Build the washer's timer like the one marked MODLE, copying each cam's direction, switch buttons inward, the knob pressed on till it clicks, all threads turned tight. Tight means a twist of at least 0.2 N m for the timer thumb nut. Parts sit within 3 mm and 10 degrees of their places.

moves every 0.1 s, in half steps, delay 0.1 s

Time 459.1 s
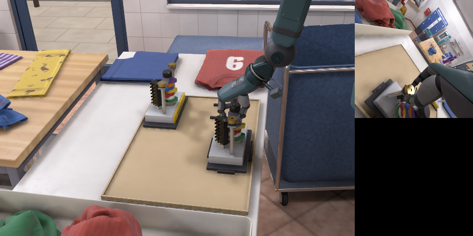C531 R530661509502598519401499513011t516528625i515564626m506545566e584526489

R499500503494508502500t500497500i500503500m500500501
R498500505490516502500t500495500i500505500
R497498508486522502500t500485499i500516499m500500502
R498498510482526503500t500486499i500512499m500501503
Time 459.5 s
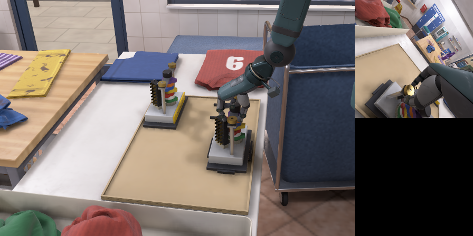C531 R530661510502599514402499521017t515524625i515568626m507545566e584526489

R496496510483528505500t500493499m500501504
R496496510483528505500i500501500m500499505
R488496503488516503500t500503500m500499504
R482498494m500499504
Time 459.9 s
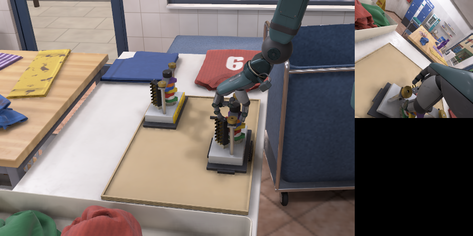C531 R529661511500600501408500539032t515514624i515578625m507544571e585526490

R479500485500496500500
R475500482500494500500
R469500489500494500500
R465500500t502506501
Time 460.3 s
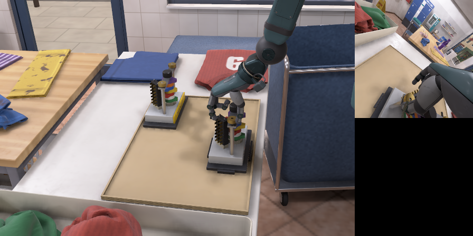C531 R525661508500600500407501537035t514511624i515578625m506544574e584526489

R466500512t501508500
R473500522501502502500t499512500
R484500529501504502500t495513500
R496500532501506502500t491512499
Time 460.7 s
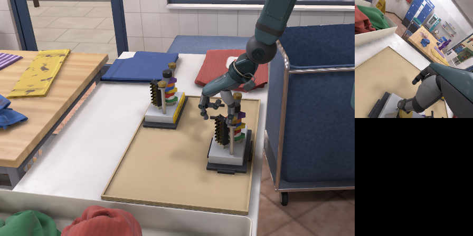C531 R519661510500600499407500538033t524512625i515578625m506544574e581528490

R510502528500506500500t489507499
R521502519502504499500t495500499
R527500508502504499500t500495500
R530500500
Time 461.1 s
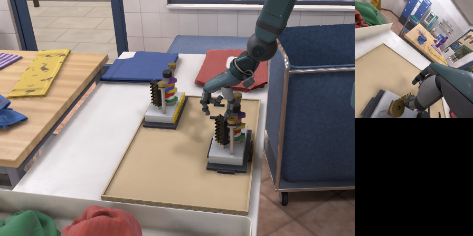C531 R522661516500600500409500541024t513521624i515578625m506544574e582528492

R528500490500500500500t502494501
R526500480500498500500t502492501
R516500471500496500500t503492501
R502500469500494500500t505493501
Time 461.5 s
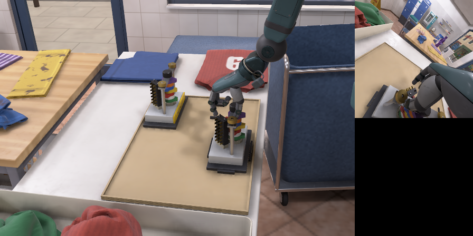C531 R527661513500600500409500541028t512517624i515578625m506544574e584527492

R488502472500492500500t506496500
R478500479500492500500t506500500
R471500488
R469500498t502505500
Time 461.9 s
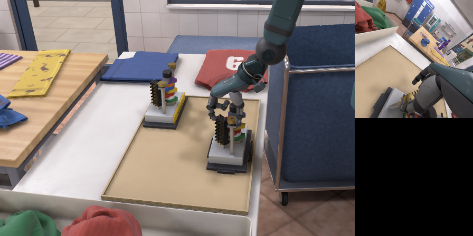C531 R524661508500600500407500536036t517509625i515578625m506544574e583526489

R470500511t500506500
R476500521500502500500t498508500
R486500528500504500500t495509500
R496500532500506500500t492508499
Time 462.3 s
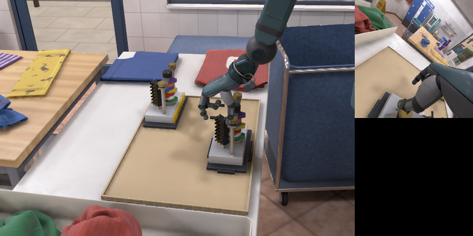C531 R519661510500600500407500537034t524512625i515578625m506544574e581528490

R510502528500506500500t490506499
R522502521500506500500t490502499
R528500510t497498500
R532500499500502500500
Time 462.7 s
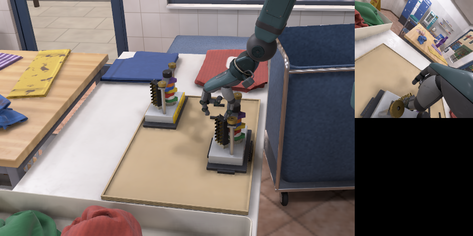C531 R521661516500600500409500542025t514520624i515578625m506544574e582528492

R528500490t502496501
R525500481500498500500t503494501
R514500472500494500500t503493501
R504500468500492500500t504494501
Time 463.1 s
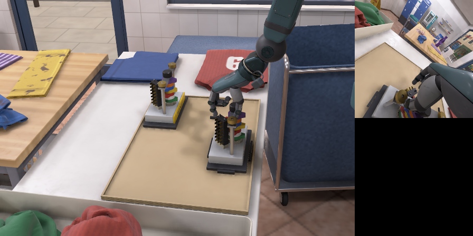C531 R527661513500600500409500541028t511518624i515578625m506544574e584527492

R490502472500492500500t506496501
R478500479500494500500t506499500
R469500489500496500500t504502500
R469500498t503504500
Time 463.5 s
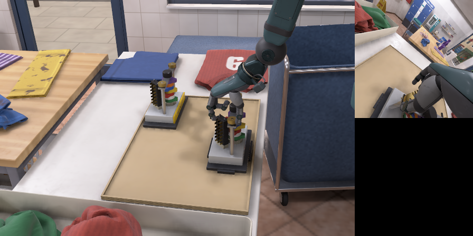C531 R524661508500600500407500536037t516509625i515578625m506544574e583527489

R470500511t502507500
R474500522500502500500t499509499
R484500529500506500500t497510499
R496500532500506500500t493510499
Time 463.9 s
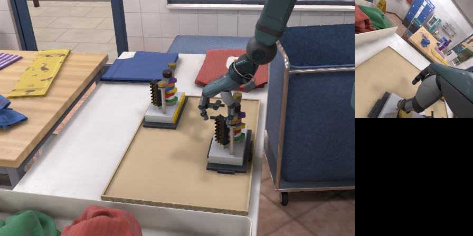C531 R519661510500600500407500537034t524512624i515578625m506544574e581528490

R510500528500506500500
R522500521500506500500t490503500
R528500510t496498500
R530500500500502500500t497496501
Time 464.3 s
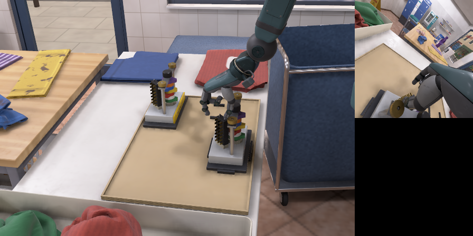C531 R522661516500600500409500542024t515521624i515578625m506544574e582528492

R528500490t499495501
R525502481500498500500t501493501
R514502472500494500500t502492501
R505500470500494500500t504493500
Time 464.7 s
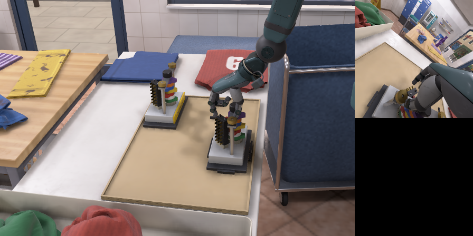C531 R527661513500600500409500541027t511519624i515578625m506544574e584527492

R504500468500494500500t506495500
R500500470500494500500t506499500
R478500474500492500500t503502500
R456500484500492500500t500503500
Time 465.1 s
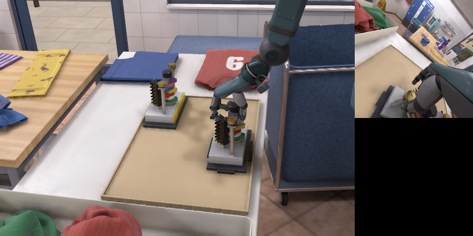C531 R527661507500600500407500536033t516513624i515578625m506544574e584526489

R446500506
R453500527500502500500t499502500
R474500546500508500500
R497500554500512500500
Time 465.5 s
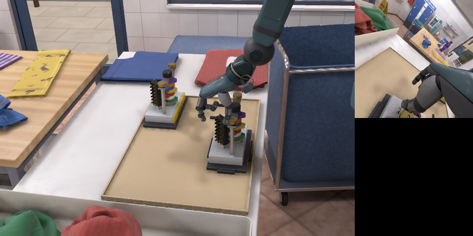C531 R517661510500600500406500535030t515515624i515578625m506544574e580528489

R522498547500514500500
R543498534500512500500
R554500510501508502500
R554500490
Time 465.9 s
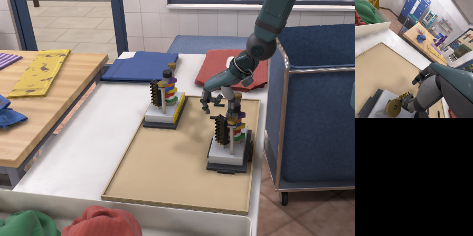C531 R522661518500600500410500543030t515516624i515578625m506544574e582528493

R534500488
R514500496
R503502501499500498500
hold
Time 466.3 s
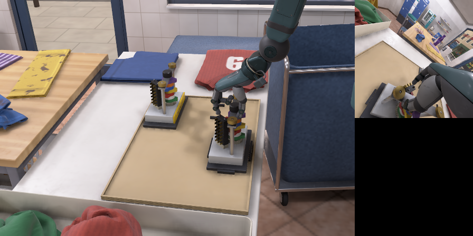C531 R528661516500600500410500544030t515516624i515578625m506544574e585527493

hold
hold
hold
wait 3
R495500489500496500500
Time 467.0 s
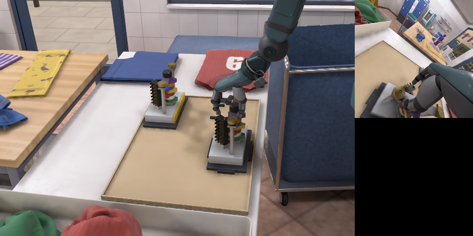C531 R528661516500600500410500544030t515516624i515578625m506544574e585527493

R491500478500494500500
R490498472500492500500
R494500470500492500500
R488500471500492500500
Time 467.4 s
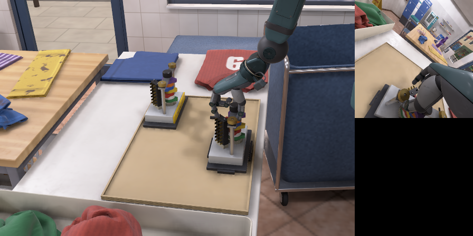C531 R527661512500600500408500540031t512515624i515578625m506544574e584527491

R477500477500494500500t504502500
R469500487500496500500t505504500
R465500500
R466498512t503509500
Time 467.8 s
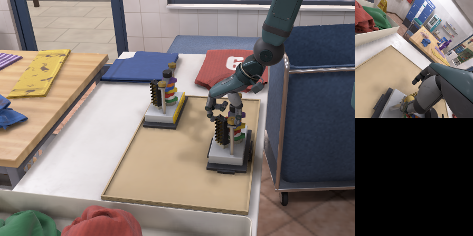C531 R523661508501600500407501536037t516509624i515578625m506544574e582527489

R473498522501504502500t499511500
R485500530501506502500t496512499
R499500533500506500500t493509499
R512500528500506500500t491504499
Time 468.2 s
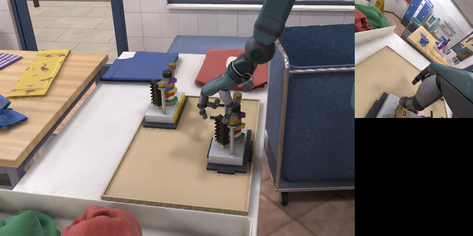C531 R519661512500600500408500539026t521520624i515578625m506544574e581528491

R521500519500506500500t495499500
R529500507t499495501
R532500498500502500500
R529500488500500500500t501493501
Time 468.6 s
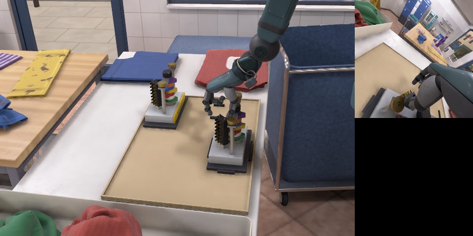C531 R523661516500600500409500542023t514523624i515578625m506544574e582528492

R523500477500498500500t502491501
R511502469500494500500t504491501
R498502468500492500500t506493500
R485500474500492500500t507497500
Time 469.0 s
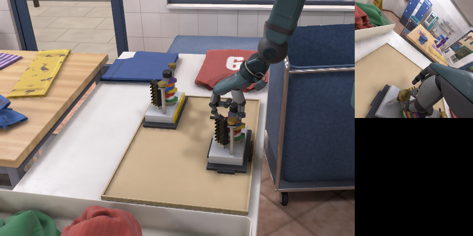C531 R527661511500600500408500539032t512513625i515578625m506544574e584527491

R475500482500494500500t506500500
R469500494t503502500
R467500505t502505500
R472500516t499507500
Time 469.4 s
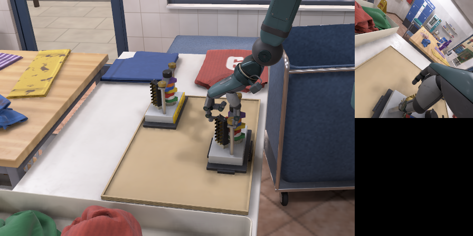C531 R522661508500600500407500536037t519509625i515578625m506544574e582527489

R478500525500504500500t497508500
R491500530500506500500t494509500
R504500531501506502500t491508499
R519500525500506500500t489504499
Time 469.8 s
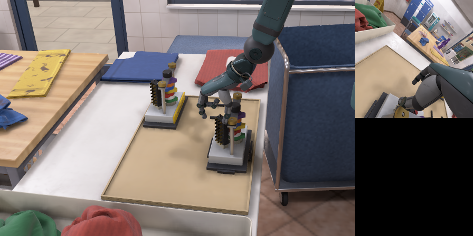C531 R519661513500600500408501539028t523517625i515578625m506544574e580529491

R529500516500506500500t491501499
R531500502t494499500
R532502493t496497500
R525500483500498500500t499496501
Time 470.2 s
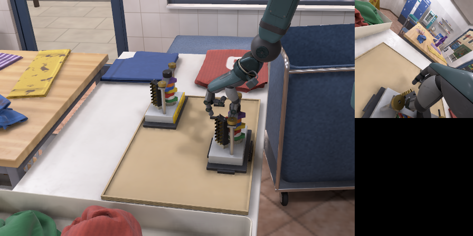C531 R524661515500600500409500542025t511521623i515578625m506544574e582528492

R516500476500496500500t501495501
R503500471500494500500t503496501
R492502471500492500500t505497501
R479500476500492500500t507498500
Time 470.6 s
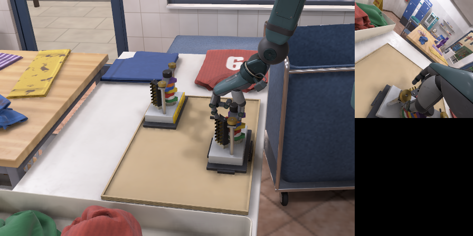C531 R527662510500600500408500539031t509515624i515578625m506544574e584527491

R471500484500494500500t508501500
R470500485500494500500t508505500
R469500487500494500500t505508500
R464500507500500500500t503509500
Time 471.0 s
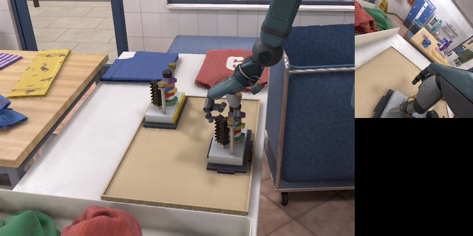C531 R522662507500600500406500534034t517511624i515578625m506544574e582527489

R465500530500506500500t499504500
R482500549500510500500t498500500
R506500554500512500500t497499500
R531498543501512502500
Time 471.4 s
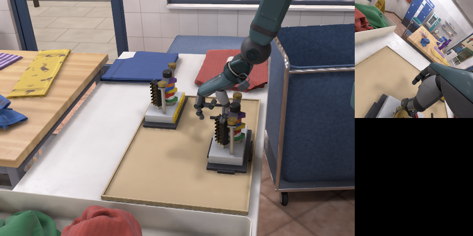C531 R517662514501600500408501538029t517517624i515578625m506544574e579529491

R550498526501512502500
R555500501500506500500
R549500483
R530500483
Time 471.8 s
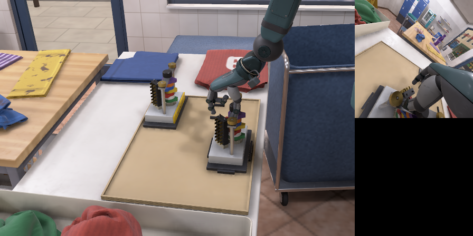C531 R526662517500600500410500544030t515516624i515578625m506544574e583528493

R512500493
hold
hold
hold
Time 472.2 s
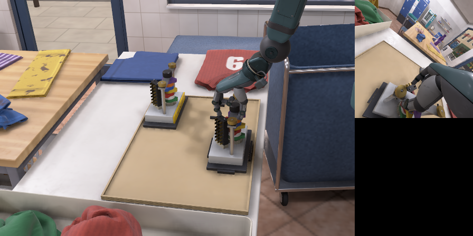C531 R529662515500600500410500544030t515516624i515578625m506544574e584527492

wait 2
R493500490500496500500
R487500479500492500500
R486500471500492500500
R488500471500492500500
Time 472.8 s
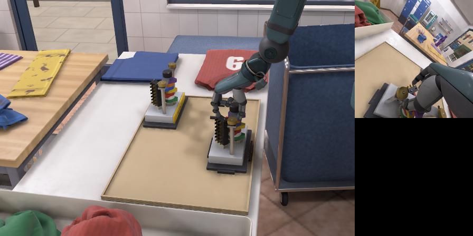C531 R528662513500600500409500541030t515516624i515578625m506544574e584527492

R480500474500492500500
R473500481500494500500t504503500
R465500495t505505500
R465500509t504508500
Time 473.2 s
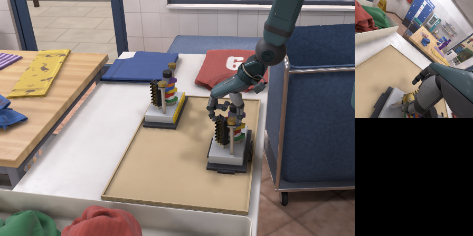C531 R525662508501600500407501536036t513510624i515578625m506544574e582527489

R470500521501502502500t501511500
R478500529501504502500t497513499
R480500530500504500500t494511499
R486500528500504500500t491507499
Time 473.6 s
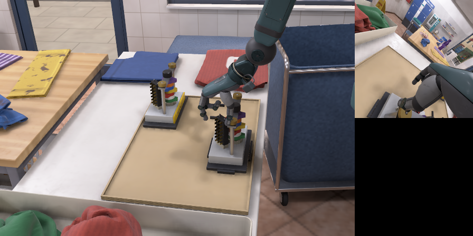C531 R519662511500600500407500537030t524515625i515578625m506544574e580529491

R508500529500508500500t496499500
R532500530501510502500t498495501
R551498518501508502500
R554498499500504500500
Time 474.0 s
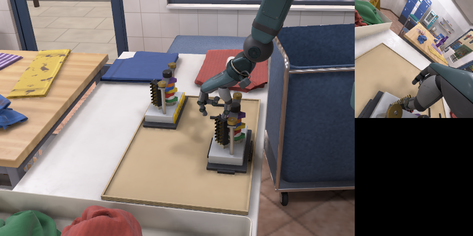C531 R520662517500600500409500542026t515519624i515578625m506544574e581529493

R536500493t501498500
hold
R501500502500500500500
hold
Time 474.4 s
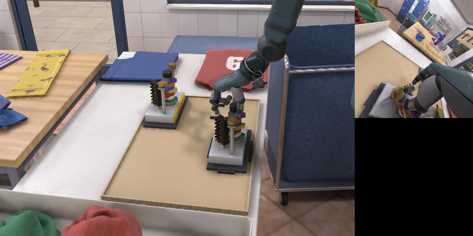C531 R527662517500600500410500544030t515516625i515578625m506544574e584527493

hold
hold
hold
R508504477508484499500t500506500i500495500
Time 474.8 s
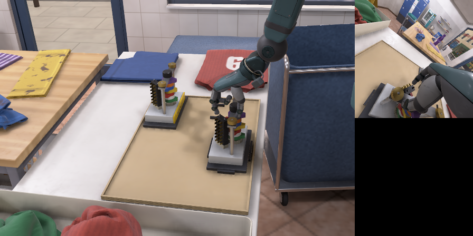C531 R527662517500600500410500544030t515516625i515578625m506544574e584527493

R515506453517468499500
R517504447532450499500i500495500
R511504460543440499500
R507504475549438499500t500504499i500495499m500500498
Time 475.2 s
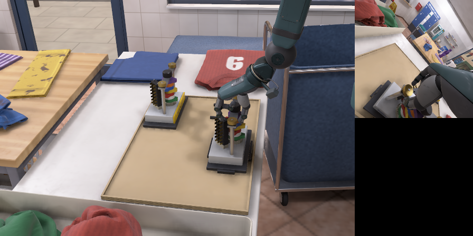C531 R530662510498599517402495518022t515521625i515573626m507544574e583527490

R504504483549442499500t500502499i500497499m500499500
R502504490541456500500t500504499i500496499m500500498
R502502495529470501500t500501500i500499500m500500501
R501502497515484500500t500502500i500498500m500500498
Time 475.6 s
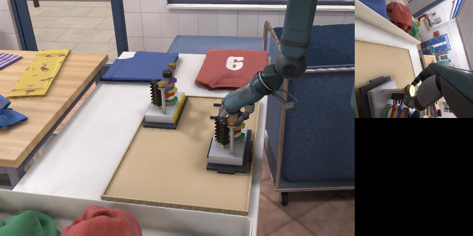C531 R531663508487588545402496480017t516524624i515569625m507544573e580528488

Rm500500497
Rt500498501i500502501m500500501
hold
Rt500504500i500497500
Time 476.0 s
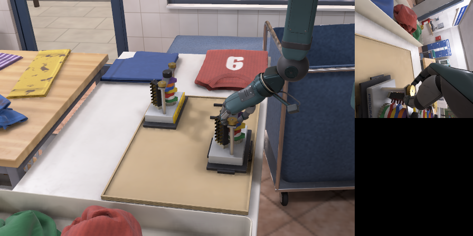C531 R531663508486586548403497476017t516524624i515569625m507543572e579529488

Rt500506500i500495500
R500498500
Rt500505500i500496500
Rt499503499i500497499
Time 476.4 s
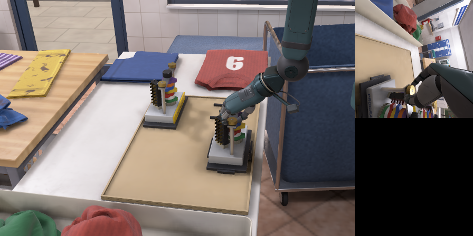C531 R530663508486586548403497476012t516528625i515566626m507544574e579529488

Rt500509497i501491497m500500498
Rt501514495i502486495m500500497
Rt501515496i502485496
R500498500496504500500t501515496m500500497
R497496503477524497500i502486496m500500497
R495496509457544496500m500500497
R496496510450556500500m500500497
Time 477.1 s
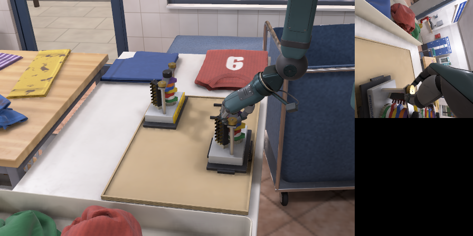C531 R530663508489590543402497482010t515529624i515564625m507544570e580528488

R498496512451558503500
R501498513455558506500m500500497
R503498512459558511500
R505498511461558515500t504515496m500500497
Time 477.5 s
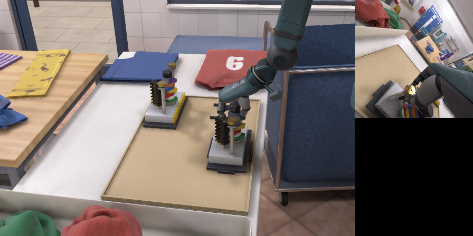C531 R530663508499599512403496524009t513529624i516564625m507544567e583527490

R507500510461558521500
R508500508463560525500
R509500507466556527500t507515496m500501498
R507500506477534518500
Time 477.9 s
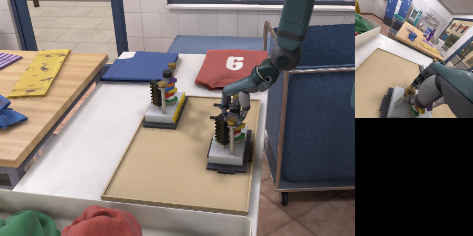C531 R530663509484598486422496563009t511529624i516564625m507544564e583527492

R506500504492514508500
hold
Rt509515496
Rt507511497i501490497
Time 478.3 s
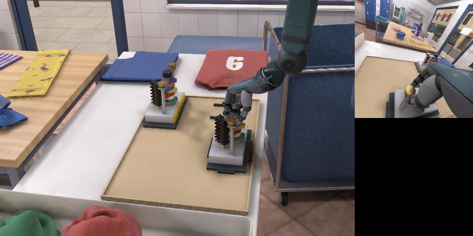C531 R531663509473594480433497574010t511530624i516564625m507545563e582528493

Rt502504499i500497499
Rt500499500i500501500
Rt500497500i500503500
Rt500495500i500504500
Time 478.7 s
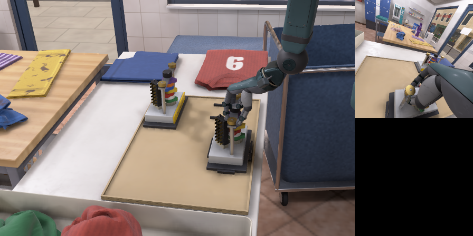C531 R531663509473594480433497574012t511528624i516566625m507545562e582528493

hold
Rt500496500m500500501
Rt502498500m500499505
Rt503499500i499501500m500499506
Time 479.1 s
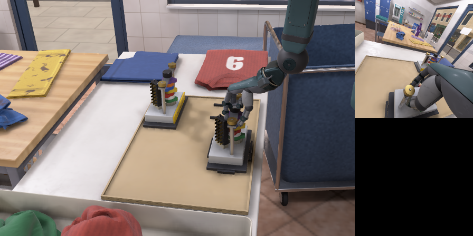C531 R531662509474594480433497575018t511524624i516569625m507545563e582528493

Rm499500506
R497500499503494497500t502500500i499501500m499500506
R494500496521468482500m499500506
R490498491540438470500m500499504
